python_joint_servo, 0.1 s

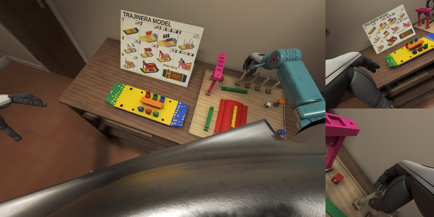R joints 4 42 12 79 35 -52 8, 439 -572 117, 4 -1 -100, 92 -39 4, 26, tips 15 26 124, 22 67 125, 4 68 125. L joints 1 53 8 112 83 -77 -12, 375 326 263, -16 -25 -96, -84 54 0, 96, tips 15 12 123, 21 -106 124, 4 -106 125. Torso joints 465. Base. Head -17 63. Camera 87 -19 681, 43 -13 -89, -30 -96 0
right.servo_j([0.066, 0.725, 0.212, 1.373, 0.609, -0.909, 0.141])
right.gripper.move(0.026)
right.move_thumb(0.015, 0.026, 0.124)
right.move_index(0.022, 0.067, 0.125)
right.move_middle(0.004, 0.068, 0.125)
left.servo_j([0.026, 0.931, 0.144, 1.963, 1.444, -1.349, -0.203])
left.gripper.move(0.096)
left.move_thumb(0.015, 0.012, 0.123)
left.move_index(0.021, -0.106, 0.124)
left.move_middle(0.004, -0.106, 0.125)
torso.move(0.465)
base.move(0.000, 0.000, 0.000)
head.move(-0.301, 1.099)

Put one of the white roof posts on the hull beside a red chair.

right.servo_j([0.079, 0.706, 0.195, 1.320, 0.602, -0.861, 0.121])
head.move(-0.299, 1.096)
